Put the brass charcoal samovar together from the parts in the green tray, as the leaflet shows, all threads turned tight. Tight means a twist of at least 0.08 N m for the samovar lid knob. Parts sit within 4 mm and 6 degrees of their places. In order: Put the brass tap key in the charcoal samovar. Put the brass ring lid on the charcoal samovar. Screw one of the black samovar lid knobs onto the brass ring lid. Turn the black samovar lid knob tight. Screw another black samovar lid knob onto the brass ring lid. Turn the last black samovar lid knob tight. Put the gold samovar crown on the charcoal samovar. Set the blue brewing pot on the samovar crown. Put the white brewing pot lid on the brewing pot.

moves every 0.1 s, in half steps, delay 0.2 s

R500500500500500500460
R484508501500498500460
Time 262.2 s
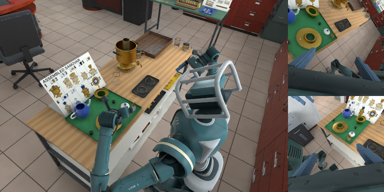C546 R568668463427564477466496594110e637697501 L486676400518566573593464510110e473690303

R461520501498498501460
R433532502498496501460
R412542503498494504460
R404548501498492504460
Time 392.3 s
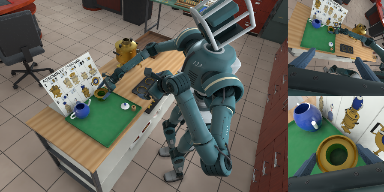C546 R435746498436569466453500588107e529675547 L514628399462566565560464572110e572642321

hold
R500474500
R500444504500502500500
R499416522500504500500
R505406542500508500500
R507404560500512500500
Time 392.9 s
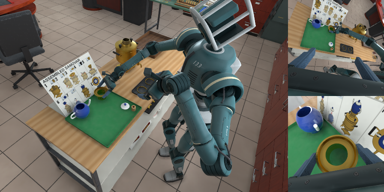C546 R435741498436569467454500589107e530673550 L514628399462566565560464572110e572643321

R509410567500516500500
R512414572498520501500e531452554
R515416573500524500500e534452550
R520418577500528500500e538456545
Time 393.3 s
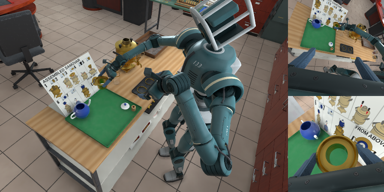C546 R436722510434570473462500592107e535665561 L514628399462566565560464571110e572643321

R523420578500528500500e540456541
R525424581500530500500e541454538
R528424582500532500500
R532430584500532500500
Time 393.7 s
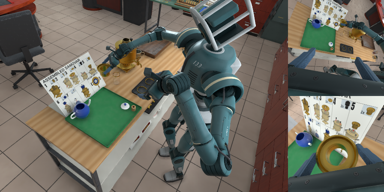C546 R442702528429570488483500598107e545652573 L514628399462566565560464571110e572642321

R535432586500532500500
R539436589500534500500
R542440589500534500500
R546446589500532500500
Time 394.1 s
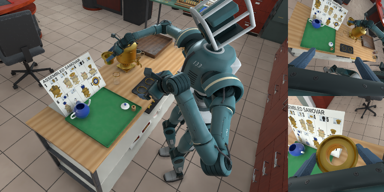C546 R449687546428569505507500600107e555642580 L514628399462566565560464572110e572643321

R548448592502530499500
R551454593502530499500
R552458595500528500500
R555468595500526500500
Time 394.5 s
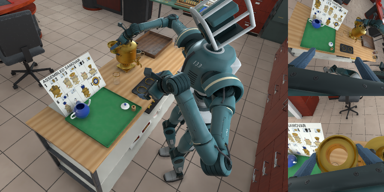C546 R458677563431570519527500596107e564635583 L514628399462566565560464571110e572643321

R556474597500524500500
R554486598500520500500e558464499
R549494597500516500500
R537502578500512500500
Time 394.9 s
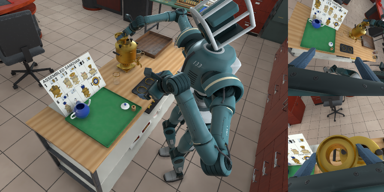C546 R470669583436569532545500589107e577625584 L514628399462566565560464571110e572643321

R525508555502508499500
R511506529
hold
hold
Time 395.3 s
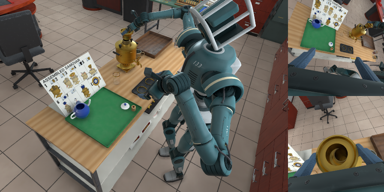C546 R478669600439569538553500585107e585620583 L514628399462566565560464572110e572643321

hold
hold
R494506501
R489514505
R487518506
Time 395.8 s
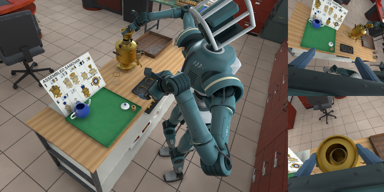C546 R478670601439569539554500584107e585620583 L514628399462566565560464572110e572643321

R489518505
R495518503
R500518500
R502520499
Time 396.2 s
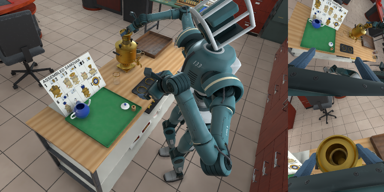C546 R476674602439569539554500584107e582622584 L514628399462566565560464572110e572643321

R500524500
R500526500
R500526500
R502522499
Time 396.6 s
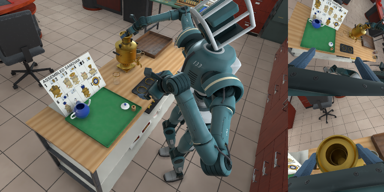C546 R476678602439569539554500584107e582622584 L514628399462566565560464572110e572643321

R502516499
R502510499
hold
R500502500
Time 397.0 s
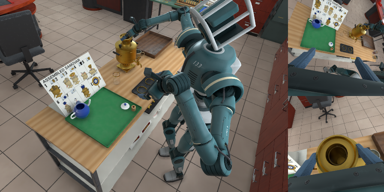C546 R476682602439569539554500584107e581623584 L514628399462566565560464572110e572643321

hold
R500504500499500498510
hold
hold
hold
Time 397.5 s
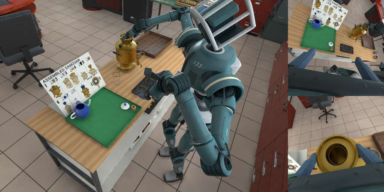C546 R476683602439570538554500584110e581623584 L514628399462566565560464572110e572643321

R500498500
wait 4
R514484491
R527464483500500500460
R534446479500500500460
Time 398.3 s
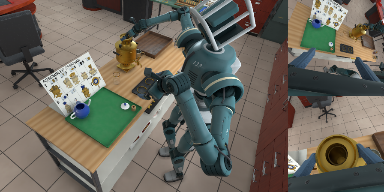C546 R476683602440570538554500584110e582622584 L514628399462566565560464572110e572643321

R529438482500500500460
R517442489500500500460
R505454497500500500460
R500474500500500500460
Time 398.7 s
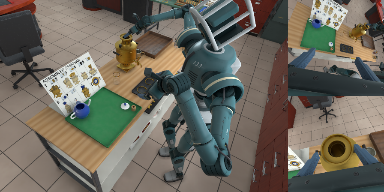C546 R482673598439569539554500584091e588618583 L514628399462566565560464571110e572643321

R498490501500500500460
R500498500500500500467
R500500500
hold
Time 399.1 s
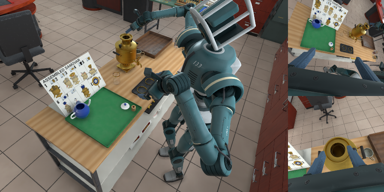C546 R483666598439569539554500584055e589616582 L514628399462566565560464572110e572643321

B501501501
B505504506
B511509515
B520516525
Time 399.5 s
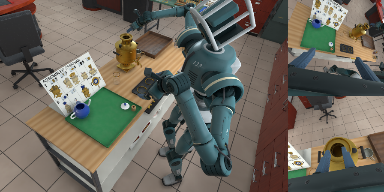C546 R482666597439569538554500584031e589616582 L514628399462566565560464572110e572643320

B528523535
B534529544
B538534550
B541536554
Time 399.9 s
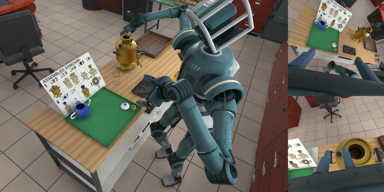C546 R463666578436569533546500589031e566616569 L511628383457566561553464576110e576643307

B542537556
B542537556
B540535552
B536531547
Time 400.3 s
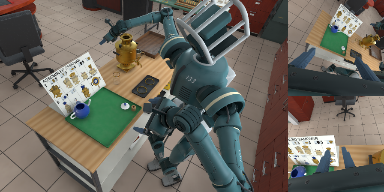C546 R433666541432570524533500594031e541616550 L509628354448566555542464583110e582643291

B531526541
B525521533
B517514522
B508507511
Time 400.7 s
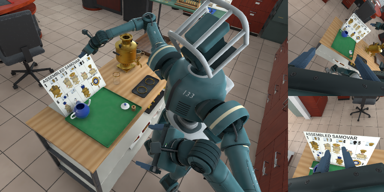C546 R407666496429570513518500598031e510616520 L511628323440566546529464589110e594643272

hold
hold
hold
hold
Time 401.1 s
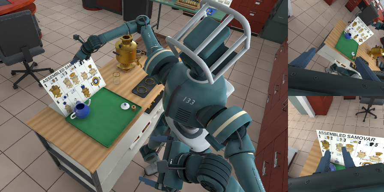C546 R403666487429570511515500599031e507616516 L512628317439566544526464589110e596643269

hold
hold
R500502500
R500516493493506497500
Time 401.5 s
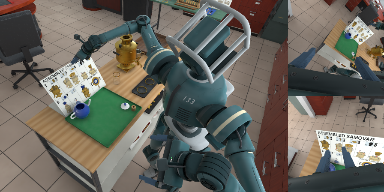C546 R403666488429569511515500599031e507616516 L512628318439566544526464589110e596643270

R502530485487514494500
R503546479480520491500
R504554476478524490500
R504554476475526490500
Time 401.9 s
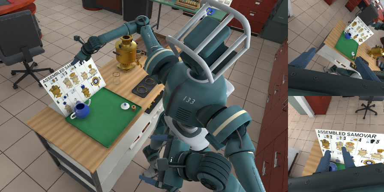C546 R403669486431571511520504598031e506617516 L512628318439566544526464589110e596643270

R501550476475528490500
R501548476476528489500
R503546475476528489500
R502544477478530488500
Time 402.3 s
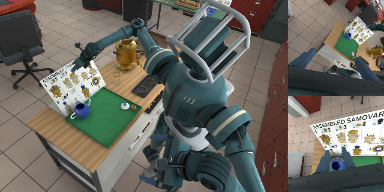C546 R404682480439579510541521589031e498623514 L512628318439566544526464589110e596643270

R501542476479530489500
R501542476479530489500
R500540477481530488500
R500538477481532488500
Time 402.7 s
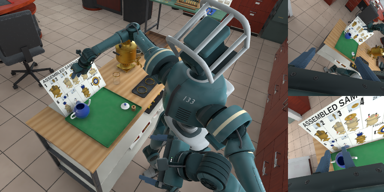C546 R404691475448585508561531573031e492628512 L512628318439566544526464589110e596643270

R498538475481532488500
R500538474483532487500
R499536472485532488500
R497536473485532488500
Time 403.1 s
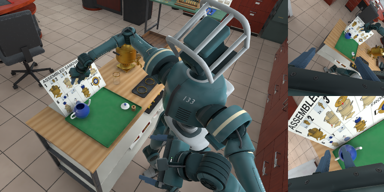C546 R404699471456589507577534555031e487633509 L512628318439566544526464589110e596643270

R497536473485532488500
R496534472485534488500
R496532472487534487500
R494532471488534489500
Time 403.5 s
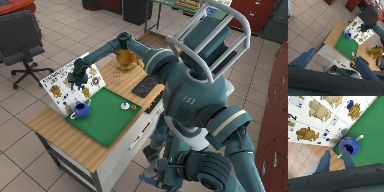C546 R403708464467594505591530527031e480640503 L512628318439566544526464589110e596643270

R493532469490534488500
R493532469490534488500
R493532467490534488500
R490534466493534488500
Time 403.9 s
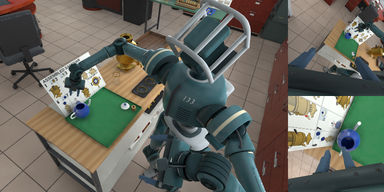C546 R402714459476597504597524504031e475645498 L512628318439566544526464589110e596643270

R490534466494534487500
R490536466494536487500
R492538465494536487500
R492542465494534487500e474522448
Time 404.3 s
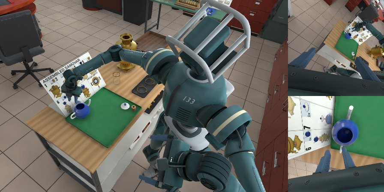C546 R400721452486599502597514478031e470652489 L512628318439566544526464589110e596643270

R494544468497532488500
R496538474499526491500
R498530482499520494500
R499516491
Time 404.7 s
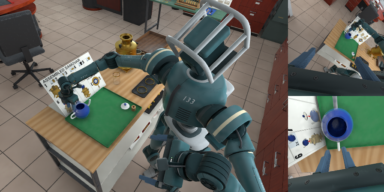C546 R399731444498600501587502451031e464659476 L512628318439566544526464589110e596643270

hold
R500500500500500500500
hold
hold
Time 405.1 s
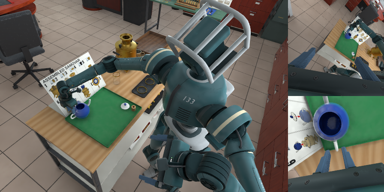C546 R398734442500600500584500445031e463660474 L512628318439566544526464589110e596643270

hold
hold
R499500503
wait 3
R500516500500502500500
R502534499
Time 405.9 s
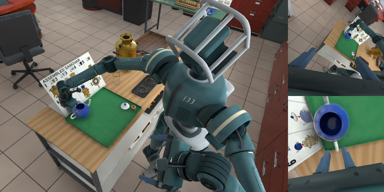C546 R398734442500600500584500445031e463660474 L512628318439566544526464589110e596643270

R501540497500502500500
R499536498
R500532500
R502532499
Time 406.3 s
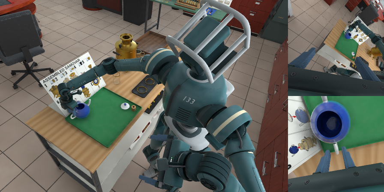C546 R398740442500600500583500444031e463662472 L512628318439566544526464589110e596643270

R500532500
R499532498
R500530500
R502526499
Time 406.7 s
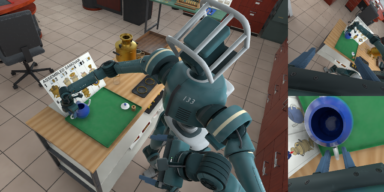C546 R398747442500600500583500444031e463666467 L512628318439566544526464589110e596643270

R500514500
hold
R500500500
R500500500500500500468
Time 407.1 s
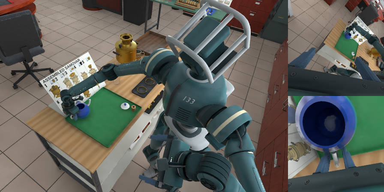C546 R398752442500600500583500444031e463668466 L512628318439566544526464589110e596643270

hold
hold
hold
hold
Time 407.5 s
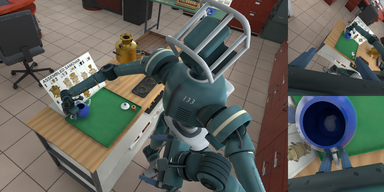C546 R398752442500600500583500444013e463668465 L512628318439566544526464589110e596643270

hold
hold
hold
R500480500
R500458500
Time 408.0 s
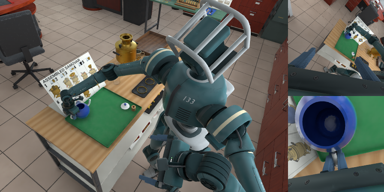C546 R398752442500600500583500444009e463668466 L512628318439566544526464589110e596643270

R498448501
R500454500
R500472500
hold
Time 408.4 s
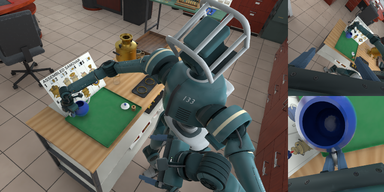C546 R398744442499600500583500444009e463665470 L512628318439566544526464589110e596643270

R500498500
hold
R502496499502498499500
R499488494502490499500
R494478487502480499500
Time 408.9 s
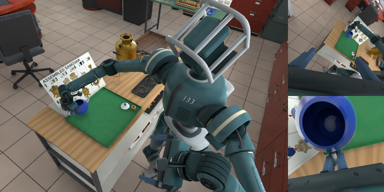C546 R398742442500600499583500444009e463663471 L512628318439566544526464589110e596643270

R489470479502470499500
R490464476502464499500
R491464478502462499500
R492466479502460499500
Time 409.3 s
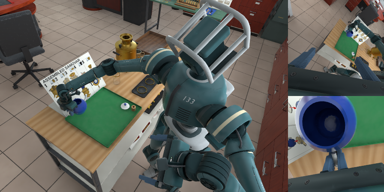C546 R397737439500600500591500459009e462661469 L512628318439566544526464589110e596643270

R492468479500460500500
R493470481500462500500
R492470484500462500500
R493470485502460499500
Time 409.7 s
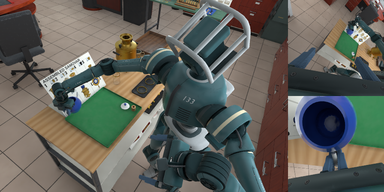C546 R395730434500600500599500487009e460659467 L512628318439566544526464589110e596643270

R496470486502460499500
R497472488502462499500
R498470489500462500500
R498470489500460500500
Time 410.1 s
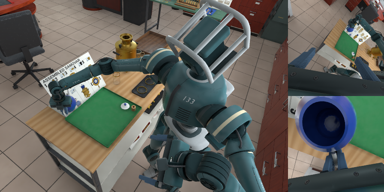C546 R394725431500600500599500513009e459657465 L512628318439566544526464589110e596643270

R499470491501460502500
R500470493501462502500
R501470497502462499500
R502470499502460499500
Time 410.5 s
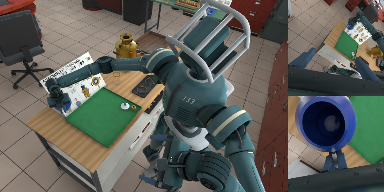C546 R393719429500600500591500541009e458655465 L512628318439566544526464589110e596643270

R502472499500460500500
R502472499501462502500
R503470498501462502500
R504470500501460502500
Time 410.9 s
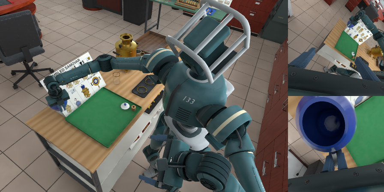C546 R394714428501600500575500566009e458652466 L512628318439566544526464589110e596643270

R504472502500460500500
R504472502500462500500
R504472502500462500500
R504472502501460502500
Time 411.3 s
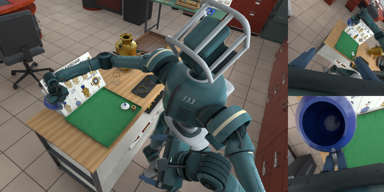C546 R394708428500600500553500585009e458650468 L512628318439566544526464589110e596643270

R505472504501460502500
R505472504501462502500
R507474503500462500500
R507474503500460500500
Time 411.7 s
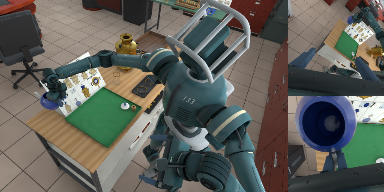C546 R395702429500600500526500597009e458647470 L512628318439566544526464589110e596643270

R505472504500460500500
R503470505501462502500
R505472504501462502500
R507472503498460501500
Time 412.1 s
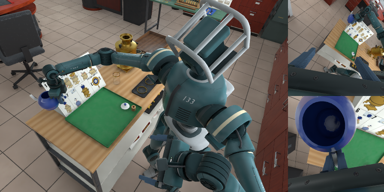C546 R397696430500600500493500600009e458645472 L512628318439566544526464589110e596643270

R506472506498460501500
R506470506500462500500
R506470506500462500500
R508470505500460500500
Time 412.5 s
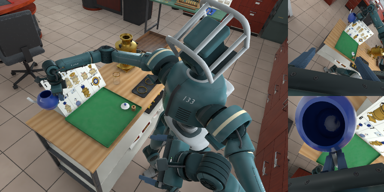C546 R398691431500600500467500595009e459643474 L512628318439566544526464589110e596643270

R506470506498460501500
R506470506498460501500
R507470507498462501500
R507470507500462500500
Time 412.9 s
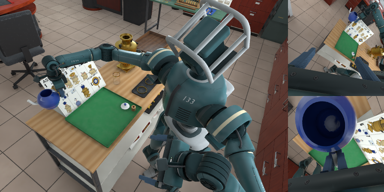C546 R399685432500600500441500581009e459641475 L512628318439566544526464589110e596643270

R509468506500462500500
R508466505498460501500
R507466507498460501500
R508466509498462501500
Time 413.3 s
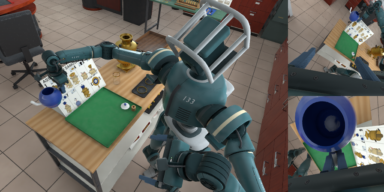C546 R401679433500600500421500561009e460639477 L512628318439566544526464589110e596643270

R510464508498462501500
R509464506500464500500
R506476506500476500500
hold
